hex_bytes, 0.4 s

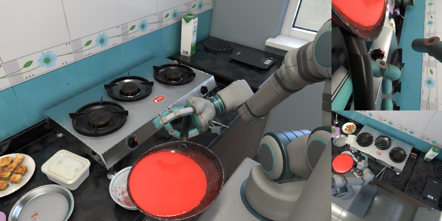R -4 545 622, -90 30 -33, -43 -78 46, 66, tips 0 14 151, 50 29 179, -50 29 179. Camera 696, 1 60 80, 100 -1 0

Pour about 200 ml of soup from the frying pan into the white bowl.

8067FB8058008008009CF800800800800800800800800800
